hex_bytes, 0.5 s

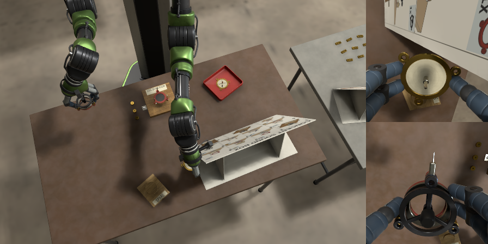R -381 1062 548, 0 100 0, 87 0 50, 50, tips 0 -34 145, 12 32 147, -12 34 147. L 18 1155 332, 0 100 0, 39 0 -92, 51, tips 0 34 145, 12 -35 147, -12 -33 146. Base. Camera 1341, -1 92 40, 100 1 0

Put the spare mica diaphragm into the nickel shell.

8068017FE800800800B908008008008008008008008008008007FA7FC800800800B6E8008008008008008008008008007C2864800
